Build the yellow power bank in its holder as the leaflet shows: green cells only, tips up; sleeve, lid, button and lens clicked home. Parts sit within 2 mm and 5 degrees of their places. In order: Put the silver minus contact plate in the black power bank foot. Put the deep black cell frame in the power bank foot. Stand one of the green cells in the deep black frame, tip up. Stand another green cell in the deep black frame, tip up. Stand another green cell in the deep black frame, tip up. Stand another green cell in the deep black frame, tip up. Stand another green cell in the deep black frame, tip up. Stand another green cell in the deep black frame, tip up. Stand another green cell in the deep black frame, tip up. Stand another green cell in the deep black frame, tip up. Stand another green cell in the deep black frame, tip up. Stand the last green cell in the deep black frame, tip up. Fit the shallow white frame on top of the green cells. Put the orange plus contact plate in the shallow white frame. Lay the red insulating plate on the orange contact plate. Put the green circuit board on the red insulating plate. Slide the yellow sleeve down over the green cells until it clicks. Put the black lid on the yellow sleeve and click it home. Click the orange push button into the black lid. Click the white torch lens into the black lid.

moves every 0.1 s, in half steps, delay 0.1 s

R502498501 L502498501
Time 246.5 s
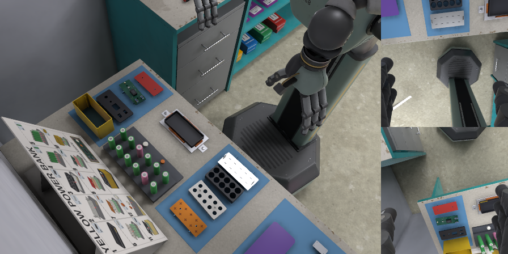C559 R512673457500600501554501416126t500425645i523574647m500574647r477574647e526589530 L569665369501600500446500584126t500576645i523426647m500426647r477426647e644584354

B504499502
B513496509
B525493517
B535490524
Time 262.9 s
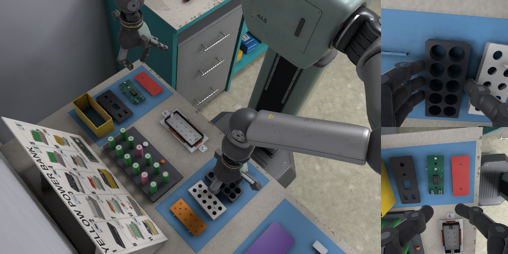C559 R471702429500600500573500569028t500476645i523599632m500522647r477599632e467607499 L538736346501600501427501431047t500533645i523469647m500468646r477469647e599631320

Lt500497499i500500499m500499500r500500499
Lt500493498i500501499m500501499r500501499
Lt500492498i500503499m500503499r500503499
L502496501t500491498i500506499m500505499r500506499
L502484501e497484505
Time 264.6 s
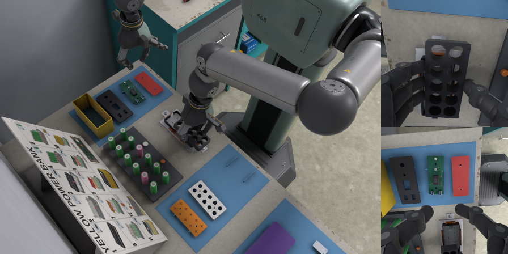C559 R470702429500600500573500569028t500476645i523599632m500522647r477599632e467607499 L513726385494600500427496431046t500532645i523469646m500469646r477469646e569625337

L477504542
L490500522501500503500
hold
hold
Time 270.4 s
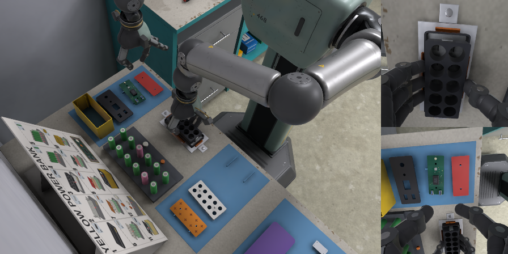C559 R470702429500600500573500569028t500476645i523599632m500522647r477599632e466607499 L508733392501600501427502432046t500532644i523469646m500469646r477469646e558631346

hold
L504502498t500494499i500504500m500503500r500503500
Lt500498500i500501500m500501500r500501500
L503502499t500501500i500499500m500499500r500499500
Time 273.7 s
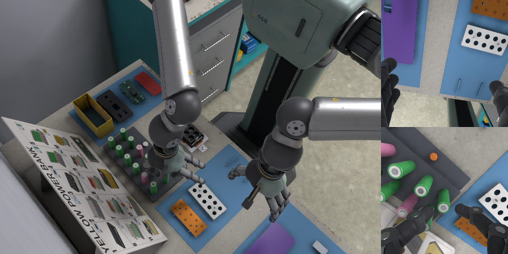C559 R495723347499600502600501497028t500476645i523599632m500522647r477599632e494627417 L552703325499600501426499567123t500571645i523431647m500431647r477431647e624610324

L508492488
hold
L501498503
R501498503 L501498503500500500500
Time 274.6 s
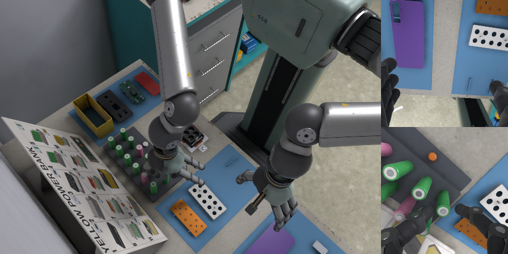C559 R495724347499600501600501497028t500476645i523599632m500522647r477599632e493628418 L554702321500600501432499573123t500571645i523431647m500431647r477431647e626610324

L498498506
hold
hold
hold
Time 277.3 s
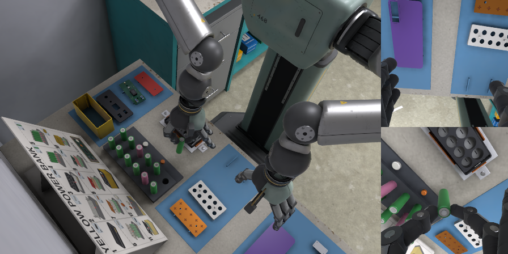C559 R508715374488599491598513515013t500483644i523584643m500514646r477584643e480612438 L554702322500600501432500573123t500571645i523431647m500431647r477431647e626609324

R539508557496492507500
R529508536497498505500
R515504517
hold
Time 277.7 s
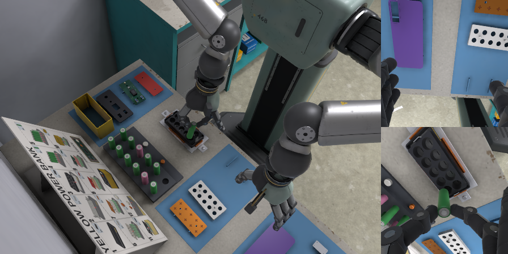C559 R515717384484598487596518519013t500483644i523584643m500514646r477584643e480611439 L554702322500600501432499573123t500571645i523431647m500431647r477431647e626609324

hold
hold
hold
R500502500499500497500
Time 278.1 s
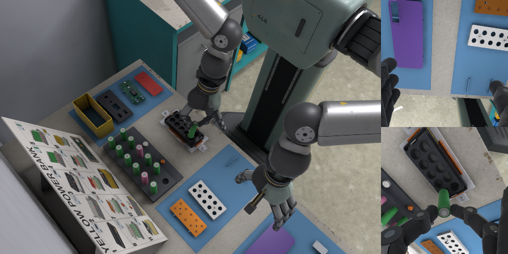C559 R515717385484598487596518519013t500483644i523584643m500514646r477584643e480612438 L554702322500600501432499573123t500571645i523431647m500431647r477431647e626609324

R500506500498502496500
R499506502
R501504503
R504502505
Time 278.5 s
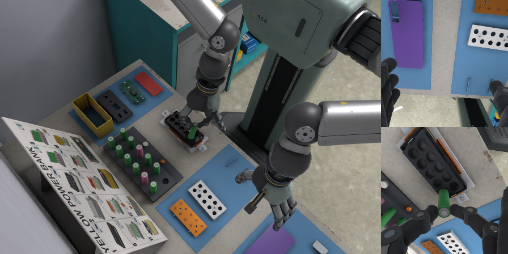C559 R515718384486598486597517518013t500483644i523584643m500514646r477584643e479613439 L554702322500600501432499573123t500571645i523431647m500431647r477431647e626609324

R504500508501500498500
R497500501507500493500
R490500493512500486500
R490500493512498486500
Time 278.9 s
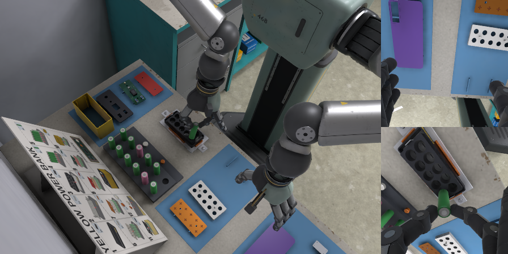C559 R516719384488599489597514518013t500483644i523584643m500514646r477584643e478614439 L554702322500600501432499573123t500571645i523431647m500431647r477431647e626609324

R492500497509500489500
R497498501506500494500
R501498503501500498500
hold
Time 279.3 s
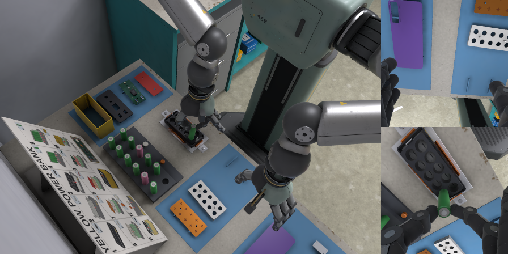C559 R514719383496600496598504519013t500483644i523584643m500514646r477584643e477616440 L554702322500600501432499573123t500571645i523431647m500431647r477431647e626609324

R501498503
R499500502
R497506501502500497500
R496512499506500494500t500508498i500504498m500488496r500504498
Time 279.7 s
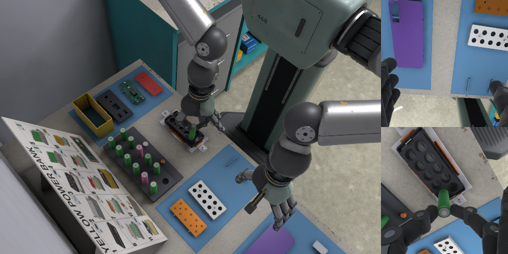C559 R514719383497600496598504519013t500483644i523584643m500514646r477584643e476616440 L554702322500600501432499573123t500571645i523431647m500431647r477431647e626609324

R496514499506500494500t500503499i500501499m500496499r500501499
R497512498503500495500t500499500i500499500m500501500r500499500
R499506502i500499501r500499501
R499500502t500499500
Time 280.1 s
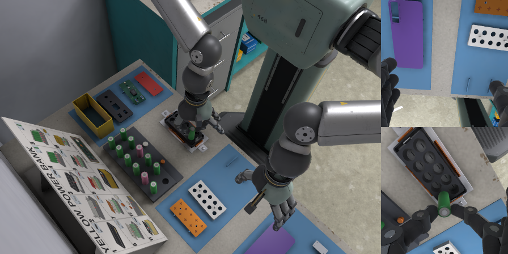C559 R513722382500600500598500520015t500483645i523584643m500515647r477584643e476619439 L554702322500600501432499573123t500571645i523431647m500431647r477431647e626609324

R501498503500500500500t500499500m500500499
R501496503t500497500i500502499m500503500r500502499
R501482503502500501500t500494500i500508495m500507500r500508495
R498468499501500503500i500512491m500506500r500512491e512474500
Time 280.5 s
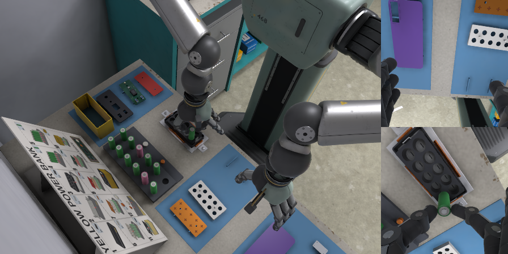C559 R513722382501600500598499519018t500481645i523585643m500517646r477585643e476619439 L554702322500600501432499573123t500571645i523431647m500431647r477431647e626609324

R487464487501504503500t500497500i500509494m500503500r500509494
R471472471502508501500i500511491m500501500r500511491
R454484453500512500500
R441496437500514500500
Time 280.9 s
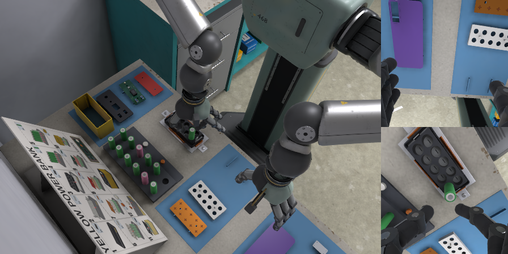C559 R509715377499600501599500515028t500476645i523597634m500522646r477597634e479615437 L554702322500600501432499573123t500571645i523431647m500431647r477431647e626609324

R435502431500516500500i500504497r500504497
R437502435499516502500
R443500438499514502500r500501499
R447504446499514502500
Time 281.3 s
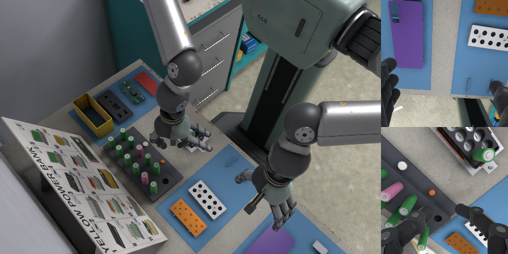C559 R497716364500600501600500505028t500476645i523603629m500522646r477603629e482618432 L554702322500600501432499573123t500571645i523431647m500431647r477431647e626609324

R463514461499510502500i500501499r500502498
R479528481
R490534493497502501500i500502498e505522484
R497532501
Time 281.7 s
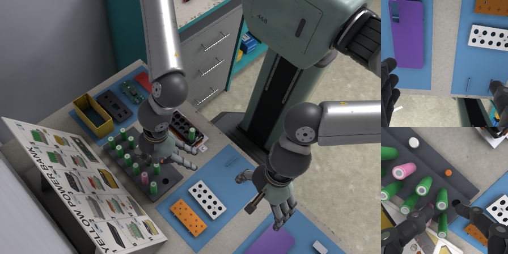C559 R489719354500600502600500498028t500476645i523601631m500522646r477601631e487623425 L554702322500600501432499573123t500571645i523431647m500431647r477431647e626609324

R502518504
hold
hold
R501498503t500502500i500502498m500499500r500502498
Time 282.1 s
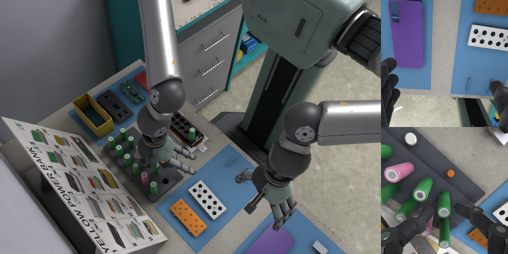C559 R488724354500600501600500497028t500476645i523601631m500522646r477601631e486625424 L554702322500600501432499573123t500571645i523431647m500431647r477431647e626609324

Rt500505500m500496500
hold
Rt500505500m500496500r500502498
Rt500505500m500496500
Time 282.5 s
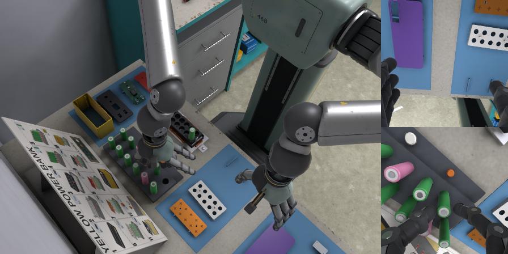C559 R488724354500600501600500497020t500481645i523600631m500518646r477601631e486625424 L554702322500600501432499573123t500571645i523431647m500431647r477431647e626609324

Rt500505500m500496500
Rt500505500m500495500
Rt500502499i500502498m500496499r500502498
Rt500505497i500499500m500490496r500499500
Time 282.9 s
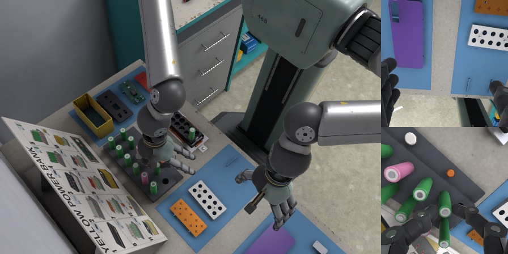C559 R488724354500600501600500497015t500484645i523600631m500517647r477600631e486625424 L554702322500600501432499573123t500571645i523431647m500431647r477431647e626609324

Rt500509496i500496503m500484493r500496503
R501496503t500510496i500494505r500494504
R501482503t500511496i500495504m500484494r500495504
R501466503i500497502m500485494r500497502
